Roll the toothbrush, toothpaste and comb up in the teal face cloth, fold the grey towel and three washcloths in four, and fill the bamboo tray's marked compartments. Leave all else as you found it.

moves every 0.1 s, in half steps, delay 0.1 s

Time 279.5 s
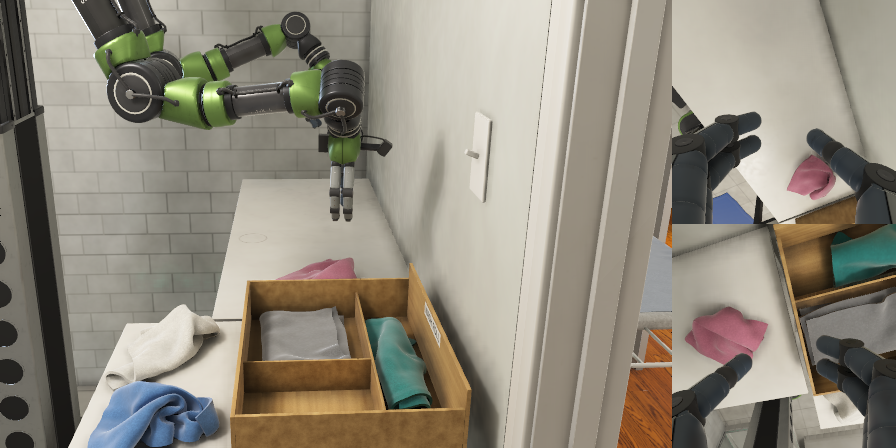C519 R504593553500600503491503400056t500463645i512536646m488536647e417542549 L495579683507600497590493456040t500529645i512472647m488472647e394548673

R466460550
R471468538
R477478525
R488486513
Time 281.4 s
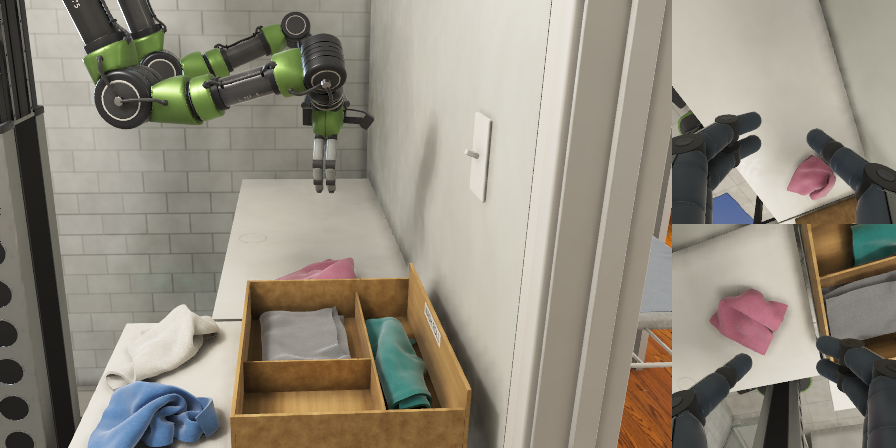C519 R497585564500600505490505401056t500463645i512536646m488536647e411545553 L495579683507600497590493456040t500529645i512472647m488472647e394548673

R497542500e501544499 L497542500e503544500
R499554499e501550499 L497554500e503550500
R499560499e501552499 L499560499e500552500
R499560499e500552500 L499560499e500552500
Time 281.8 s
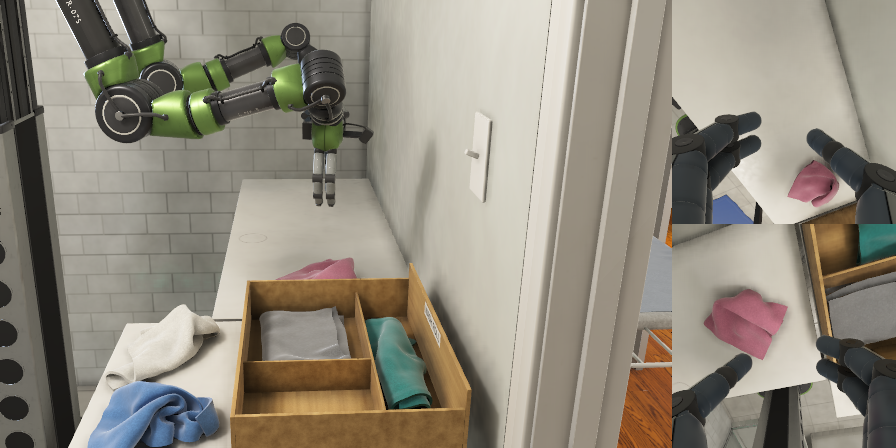C519 R497592564500600505490505401056t500463645i512536646m488536647e411552553 L495587683507600497590493456040t500529645i512472647m488472647e394554673

R497556500e500552500 L497556500e501552501
R497552500e501552499 L497552500e503552500
R497550500e503552500 L497550500e503552500
R497548500e503552500 L497548500e504552501
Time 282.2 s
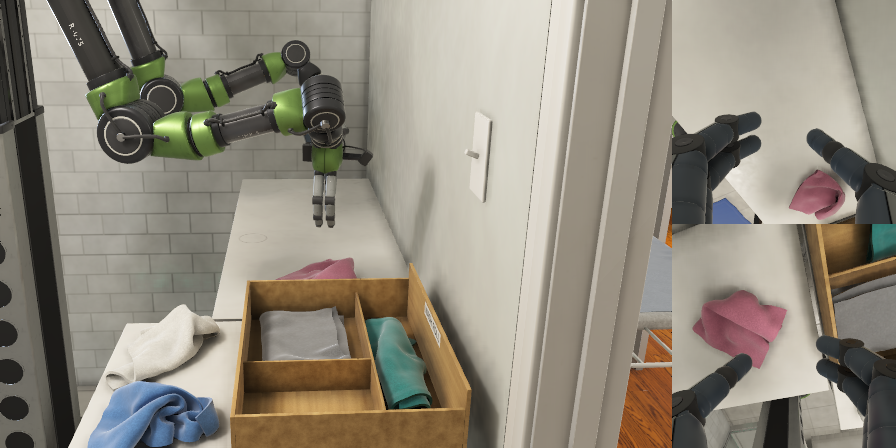C519 R497602564500600505490505401056t500463645i512536646m488536647e411561553 L495597683507600497590493456040t500529645i512472647m488472647e394564673

R497550500e503552500 L500550500e504552501
R499550499e503552500 L500550500e504552501
R499552499e503552500 L499552499e503552500
R499552499e503552500 L497552500e503552500
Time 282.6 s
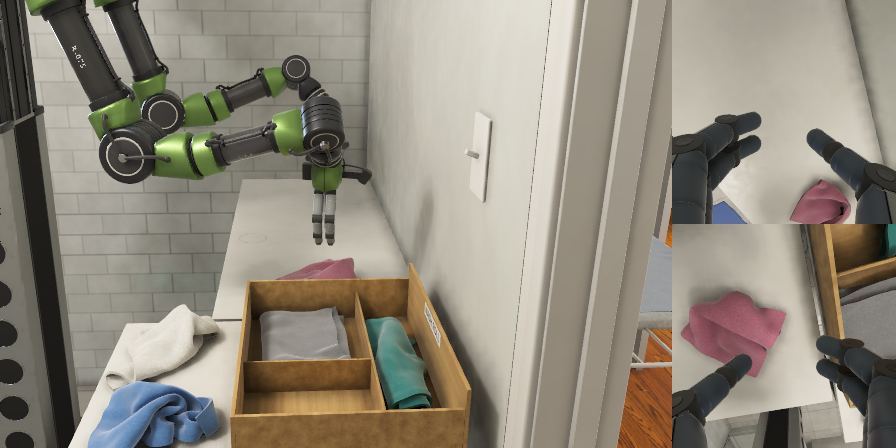C519 R497611564500600505490505401056t500463645i512536646m488536647e411570553 L495606683507600497590493456040t500529645i512472647m488472647e394573673

R497546500e503552500 L497546500e503552500
R497534500e504548498 L497534500e507548501
R499518501 L497518500
hold
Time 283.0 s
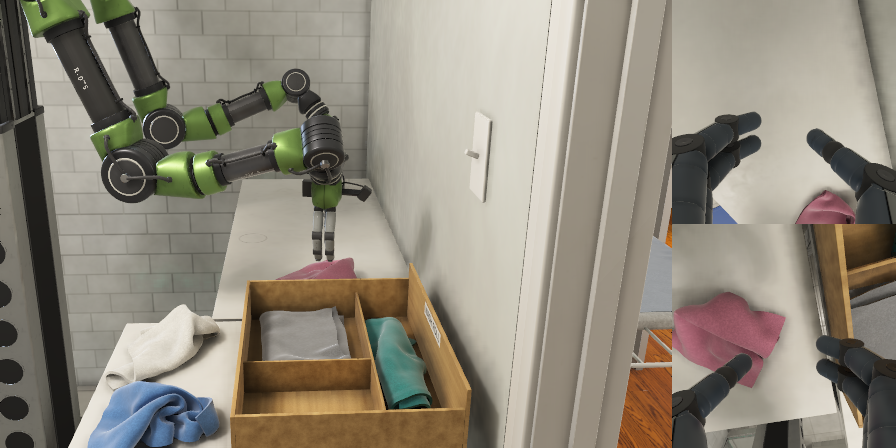C519 R497619564500600505490505401056t500463645i512536646m488536647e411579553 L495614683507600497590493456040t500529645i512472647m488472647e394582673

hold
hold
R497502500501498499500t500503500i500497500m500497500 L490502478500504500500i500501500
R499504501501496499500t500505500i500495500m500495500 L485502454500506500500
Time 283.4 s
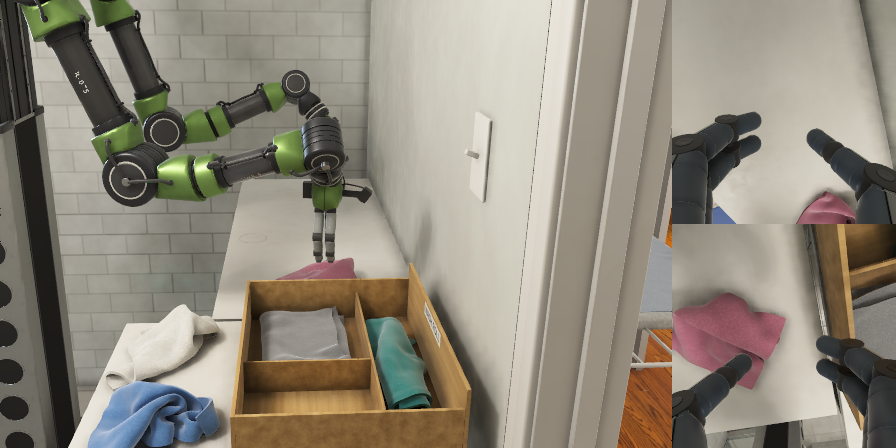C519 R497619564500600505490505401056t500463645i512536646m488536647e411580553 L495614683507600497590493456040t500529645i512472647m488472647e394583673

R500506503500494500500t500505500 L480502430501510501500
R500508503500492500500t500505500i500495500m500495500 L476502419501510501500
R500508503500490500500t500505500i500495500m500495500 L473504408500512503500
R502510504500490500500i500497500m500497500 L471506401499514501500
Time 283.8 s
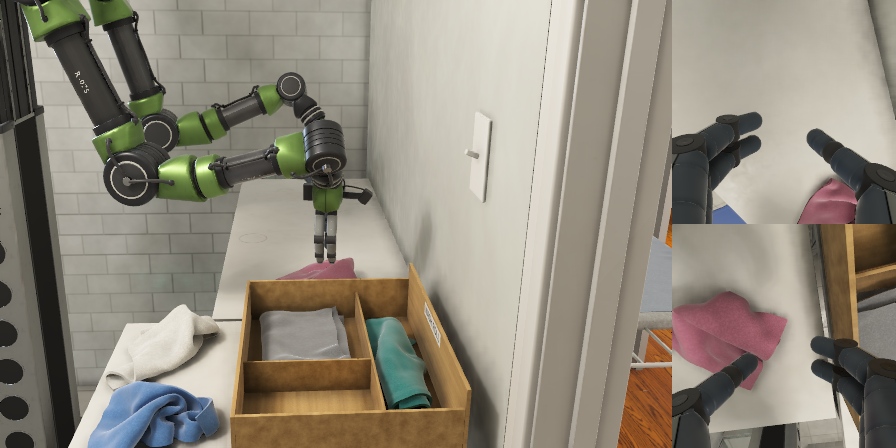C519 R498621564500600505494505400045t500469646i512531646m488531647e411580553 L492615671506600498587494452039t500529645i512473647m488472647e391584670

R502510504500490500500t500512497i500491498m500491498 L471508392499514501500
R502512504500488500500t500504499i500497499m500497499 L469512385500514500500
R502514504501488499500t500498500i500500501m500500501 L467514378500516500500
R502516507501488499500i500503501m500503501 L466514377500516500500
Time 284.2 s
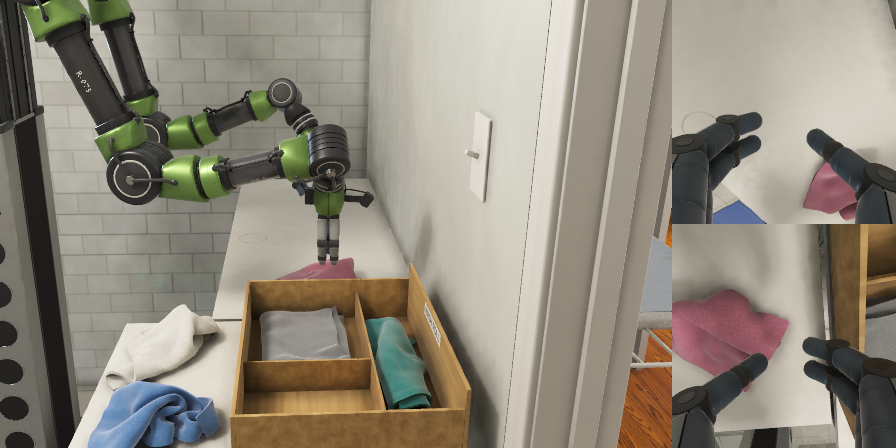C519 R498623565500600505501505400031t500476644i512525645m488525646e413580553 L487616652505600497583494444039t500529645i512473647m488472647e387585667

R502516507501488499500t500496501 L466518374499516501500
R502516507500486500500 L468518371499516501500
R500518506500486500500 L467522370499516501500
R502520504500488500500 L468524368499516499500
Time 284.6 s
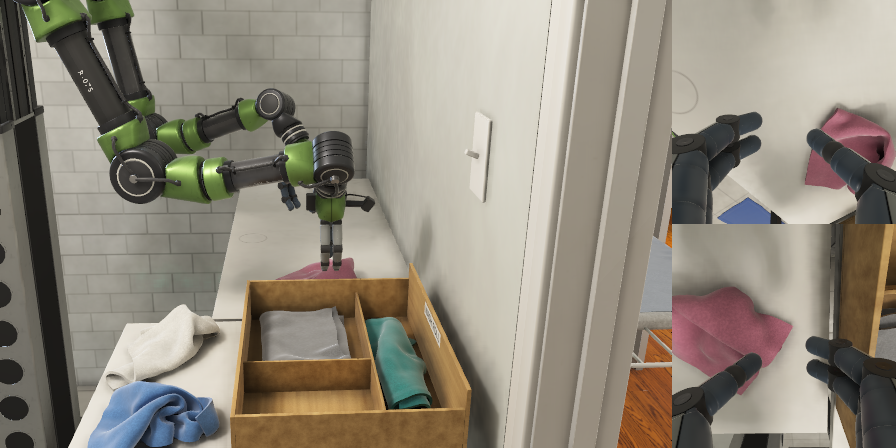C519 R499626566500600506508506401039t500472645i512527646m488527647e414579553 L482620630504600497577495437039t500529645i512473647m488472647e384586663

R502520504500488500500 L468530374499516499500
R502520504500488500500 L472532380499514499500
R500520506500488500500 L475536391497512500500
R499520504500488500500 L477540401497510500500
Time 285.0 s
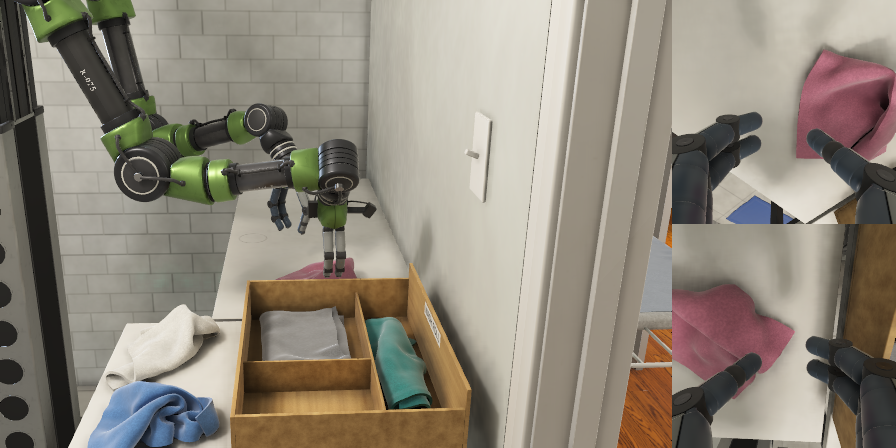C519 R500629567499600506516506401039t500471645i512527646m488527647e416578553 L477625609504600497571495430039t500529645i512473647m488472647e385585659

R499520504500490500500 L480546415499508501500
R500518503500490500500 L484550429500506500500
R502516504500492500500 L486554444499504499500
R500512503500494500500 L489554455499504499500
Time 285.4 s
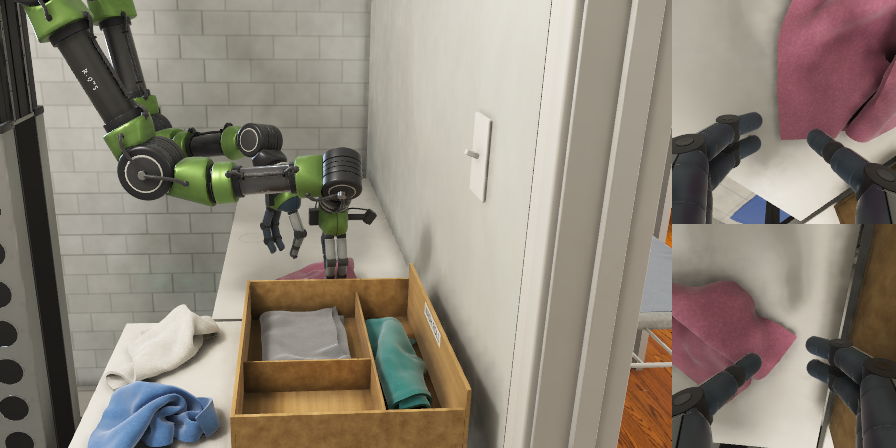C519 R500633567499600506522506403039t500471645i512527646m488527647e418577553 L474633594503600497568496427039t500529645i512473647m488472647e387584655

R499508504 L493538472
hold
hold
hold
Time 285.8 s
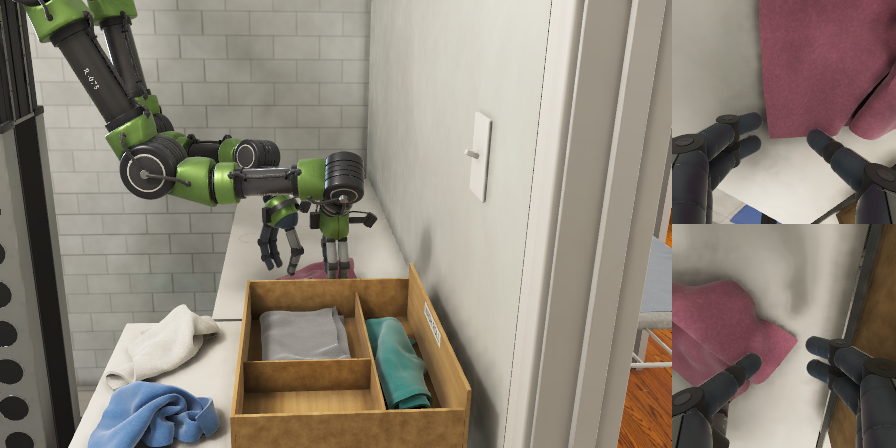C519 R500635567498600506524506403039t500471645i512527646m488527647e419577553 L474639589503600496567495426039t500529645i512473647m488472647e388584653

hold
hold
hold
L499498504
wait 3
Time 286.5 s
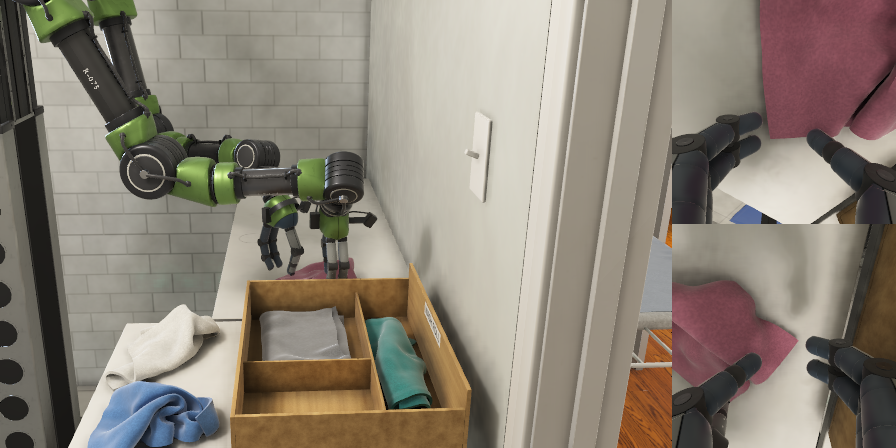C519 R500635567498600506524506403039t500471645i512527646m488527647e419577553 L474639589503600496567495426039t500529645i512473647m488472647e388584653

R499516499499498499500 L500508503
R499532499 L500516503
R499546499 L502524504501500501500
R500546500499498499500 L502524504
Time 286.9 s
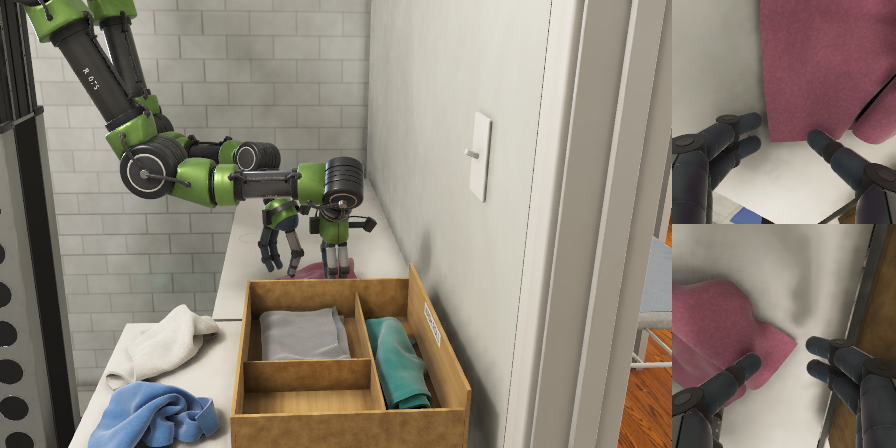C519 R500638567499600505524505403039t500471645i512527646m488527647e419577553 L474641590503600496567495426039t500529645i512473647m488472647e388584653

R499532499 L500518503
hold
hold
hold
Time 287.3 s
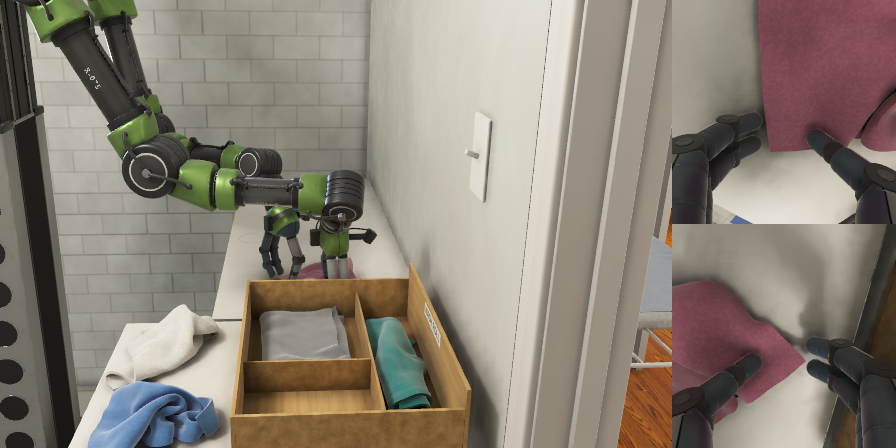C519 R500643567499600505525505403039t500472645i512527646m488527647e420576553 L474644590503600497567496426039t500529645i512473647m488472647e389584653

hold
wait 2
R499498504
hold
hold
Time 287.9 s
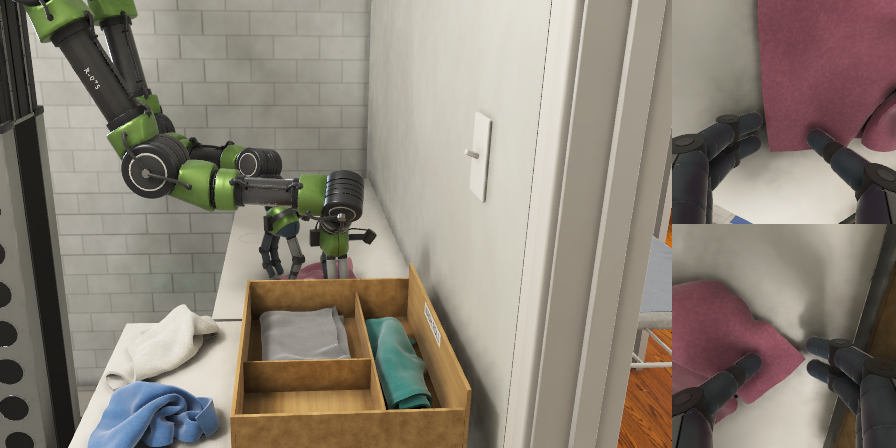C519 R500643567499600505525505403039t500472645i512527646m488527647e419576553 L474644590503600497567496426039t500529645i512473647m488472647e389584653

hold
R499500501
L499500501
R499502501 L499502501
R499504501t500499501 L499504501
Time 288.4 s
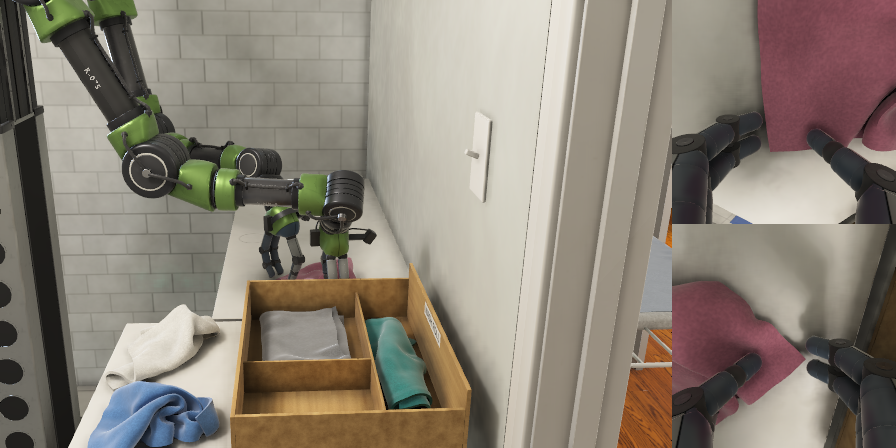C519 R500643567499600505525505403039t500472645i512527646m488527647e420576553 L474644590503600497567496426039t500529645i512473647m488472647e389584653

R499504501 L499504501
R499506501 L499504501
L497504500
R497506500 L497504500
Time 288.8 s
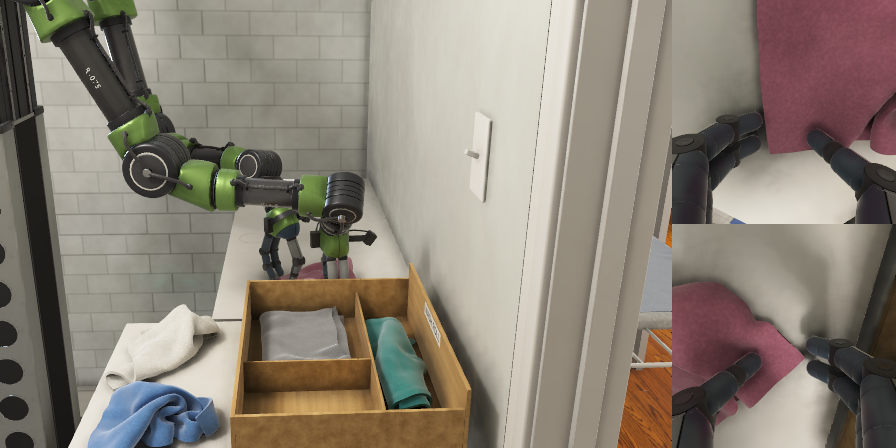C519 R500644567499600505525505403039t500471646i512527646m488527647e420576553 L474645590503600497567496426039t500529645i512473647m488472647e389584653

R497506500 L497506500
R499498501 L499498501
hold
L499498501
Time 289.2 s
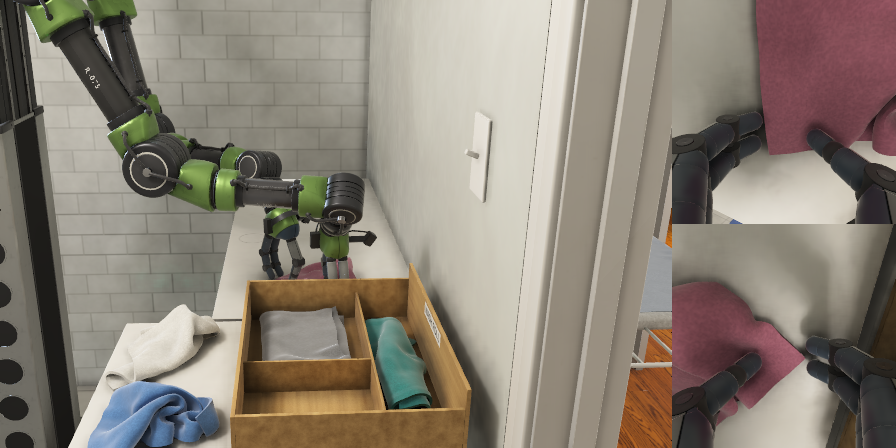C519 R500644567499600505525505403039t500471646i512527646m488527647e420576553 L474645590503600497567496426039t500529645i512473647m488472647e389584653

hold
Lt500499501
Rt500500499
hold
R497502500503500500500
R499502499507502501500 L499500501501500501500
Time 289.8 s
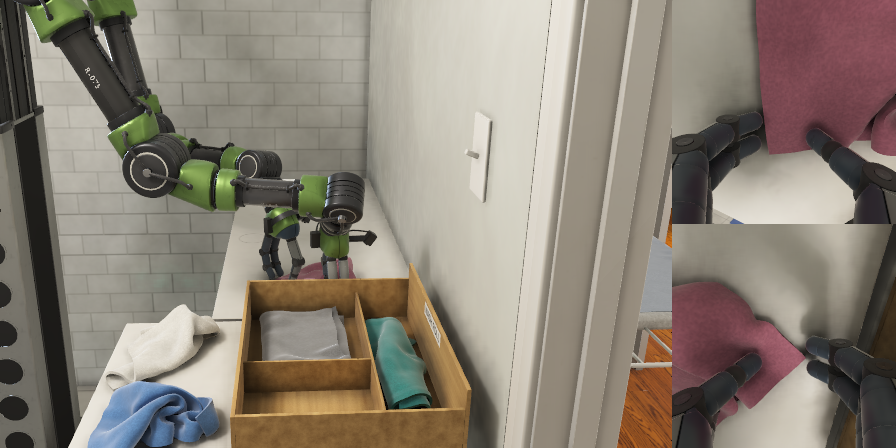C519 R500644567499600505525505403039t500472645i512527646m488527647e420576553 L474645590503600497567496426039t500528646i512473647m488472647e389584653

R498502496510502504500 L499502501t500500499
R500502494512502505500t500499501 L499502501503498503500
R498502496510500504500
L499502501
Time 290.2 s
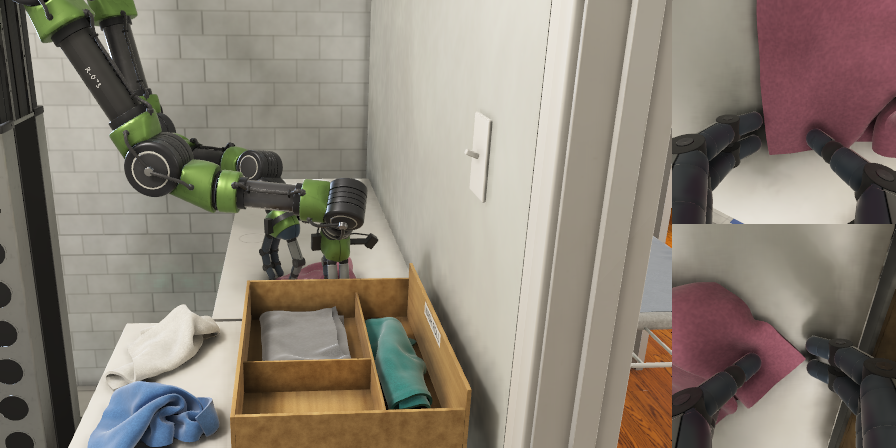C519 R500645567497599511524511404040t500471645i512527646m488527647e421575552 L474645590502600498567497426039t500529645i512473647m488472647e389584652

hold
R499500501t500501500
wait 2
Rt500501500
L499502501
R499502501t500502500 L499504501
R499504501
Lt500500501
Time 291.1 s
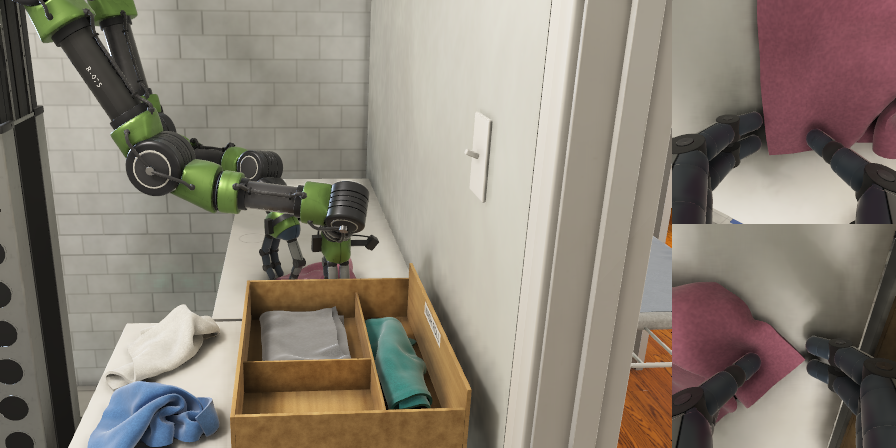C519 R500645567496599513524513404039t500471646i512527646m488527646e422575551 L474645590502600498568497426039t500528645i512473647m488472647e390584652

L499504501
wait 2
Rt500506500i500496501m500496501 Lt500495500i500505500m500506500
R497504503 L500506500
Ri500495500m500495500 L501506499t500495500i500505500m500506500
R497504506t500506500i500494500m500494500 L501504499t500495500i500506500m500506500
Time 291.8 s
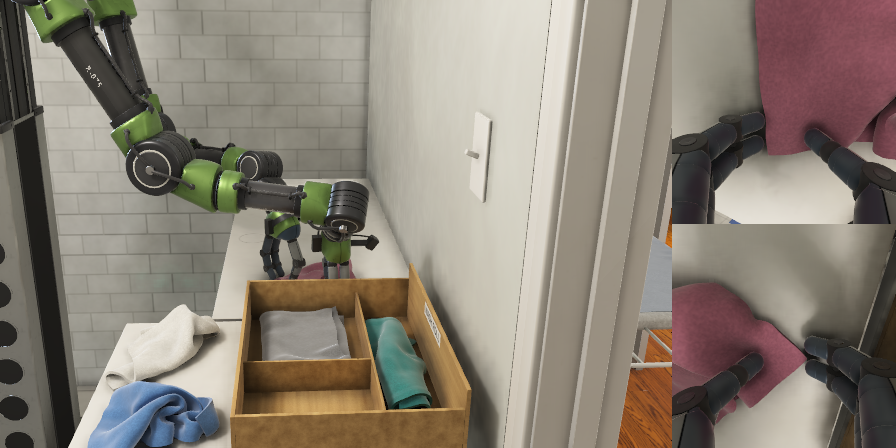C519 R501645566497599513524513404034t500474646i512525647m488525647e423575551 L474645590502600497568497426033t500526646i512476647m488476647e390583652

R496502507t500506500i500494500m500494500 L501504499t500495500i500505500m500506500
Rt500506500i500495500m500495500 L501506499t500495500i500506500m500506500
R496504504t500501500i500494500m500494500 L501506499t500495500i500506500m500506500
R496504504i500494500m500494500 L500506497t500495500i500506500m500506500
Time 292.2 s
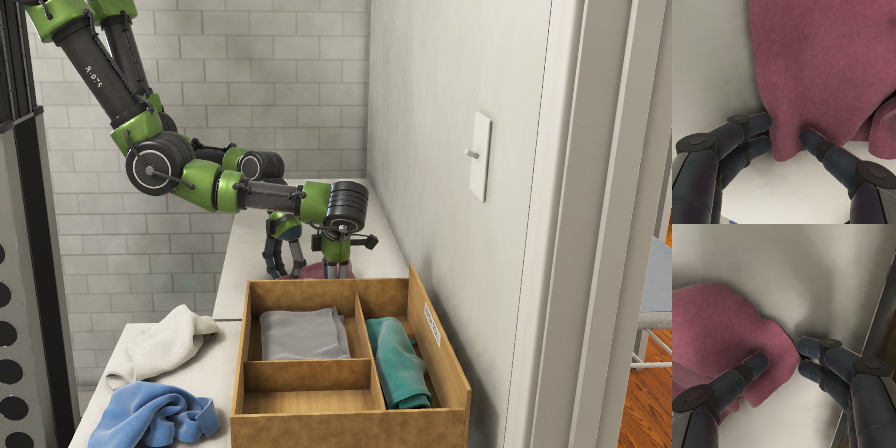C519 R500645567497599513524514404023t500478646i512519647m488519647e422575552 L475645589502600497568497426022t500521645i512482647m488483647e391583651

R497504506i500495500m500494500 L500506497t500495500i500506500m500506500
Ri500494500m500494500 L501506499t500495500i500506500m500506500
R496504507t500499500i500494500m500494500 L501506499t500500501i500506499m500506499
Ri500494500m500494500 L501506499t500501500i500506499m500507499
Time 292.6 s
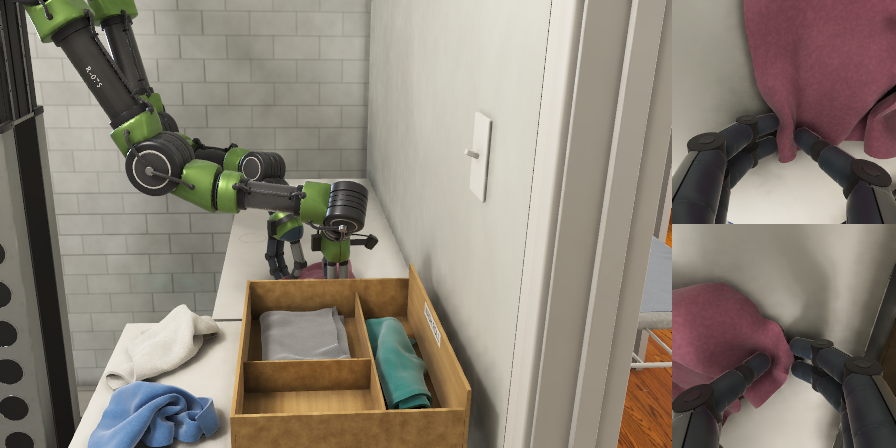C519 R500645568497599513524514404015t500479645i512512647m488512647e422575552 L476645588502600498568497426010t500516645i512489647m488490647e392583650

R496502507i500494499m500494499 L501504496i500506500m500507499
R496502507i500494500m500494500 L501504496i500505500m500506499
R496504507i500494500m500494500 L504504496i500506500m500506500
Ri500495500m500495500 Li500507499
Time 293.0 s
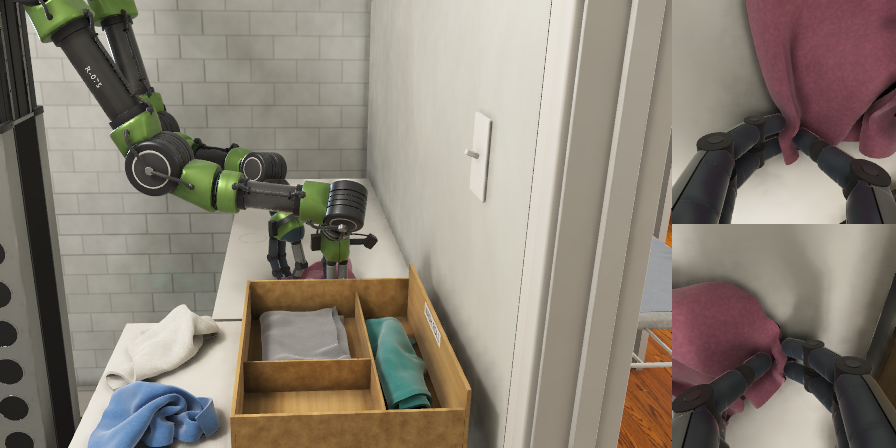C519 R500645569497599513524514404009t500480645i512506647m488506647e422575552 L477645587502600498568497426006t500516645i512493647m488494647e392582650

Rt500507498i500494497m500494497 Lt500489496i500511495m500510495
Rt500519492i500486492m500486492 Lt500476489i500519489m500519489
Rt500529486i500479487m500479487 Lt500469483i500525484m500525484
Rt500528485i500480488m500479487 L497504500
